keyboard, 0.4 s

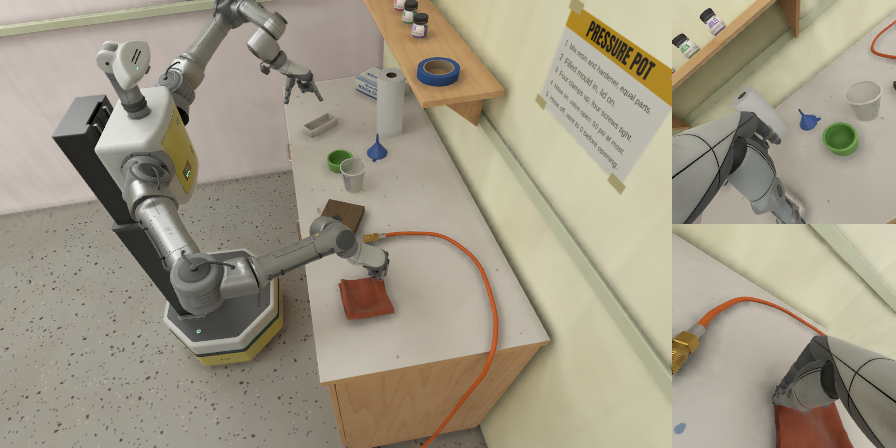R 53 966 632, 9 100 -2, 98 -9 -17, 0, tips 18 45 135, 18 55 136, 7 48 68, -11 46 60. L -167 762 1245, 0 100 0, -99 0 -10, 74, tips 9 10 133, 16 -112 134, 7 -47 80, -11 -43 71. Camera 984, -5 76 65, 100 7 0

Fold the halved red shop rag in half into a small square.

R> r12 w1 thumb -2 -21 7 index -4 21 9 middle 0 -2 9 ring 0 -1 7 L> x1
